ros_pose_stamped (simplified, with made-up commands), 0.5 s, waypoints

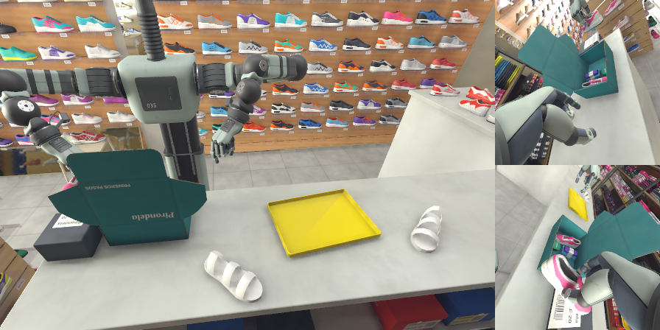R 436 -180 171, -4 -4 -100, 47 88 -5, 14, tips 13 20 104, 13 56 105, 5 38 53, -8 36 47. L 417 223 186, 0 0 -100, -64 76 0, 27, tips 12 -12 104, 13 -67 105, 5 -37 62, -9 -34 55. Base. Camera 1010 234 586, -80 8 -59, 11 99 -1
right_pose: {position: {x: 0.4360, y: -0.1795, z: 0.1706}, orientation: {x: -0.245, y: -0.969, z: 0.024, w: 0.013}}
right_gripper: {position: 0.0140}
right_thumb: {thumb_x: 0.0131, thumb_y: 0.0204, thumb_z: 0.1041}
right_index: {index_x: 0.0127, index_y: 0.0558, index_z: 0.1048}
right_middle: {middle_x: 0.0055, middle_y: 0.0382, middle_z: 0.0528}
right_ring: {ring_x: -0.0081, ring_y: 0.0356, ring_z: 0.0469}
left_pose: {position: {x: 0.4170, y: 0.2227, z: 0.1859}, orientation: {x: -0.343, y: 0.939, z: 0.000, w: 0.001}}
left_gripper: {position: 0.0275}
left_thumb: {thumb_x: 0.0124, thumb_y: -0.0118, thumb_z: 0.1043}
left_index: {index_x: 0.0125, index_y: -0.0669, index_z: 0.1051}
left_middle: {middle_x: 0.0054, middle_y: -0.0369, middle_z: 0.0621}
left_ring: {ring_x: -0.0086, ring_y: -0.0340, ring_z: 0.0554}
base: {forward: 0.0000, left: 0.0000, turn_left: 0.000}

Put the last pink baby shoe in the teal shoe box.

right_pose: {position: {x: 0.4851, y: -0.0620, z: 0.1293}, orientation: {x: 0.001, y: -1.000, z: 0.026, w: 0.001}}
right_gripper: {position: 0.0000}
right_thumb: {thumb_x: 0.0140, thumb_y: 0.0380, thumb_z: 0.0993}
right_index: {index_x: 0.0150, index_y: 0.0393, index_z: 0.0998}
right_middle: {middle_x: 0.0055, middle_y: 0.0374, middle_z: 0.0534}
right_ring: {ring_x: -0.0081, ring_y: 0.0356, ring_z: 0.0468}
left_pose: {position: {x: 0.4172, y: 0.2243, z: 0.1855}, orientation: {x: -0.343, y: 0.939, z: 0.000, w: 0.000}}
left_gripper: {position: 0.0272}
left_thumb: {thumb_x: 0.0123, thumb_y: -0.0119, thumb_z: 0.1042}
left_index: {index_x: 0.0126, index_y: -0.0675, index_z: 0.1051}
left_middle: {middle_x: 0.0054, middle_y: -0.0369, middle_z: 0.0622}
left_ring: {ring_x: -0.0087, ring_y: -0.0338, ring_z: 0.0549}
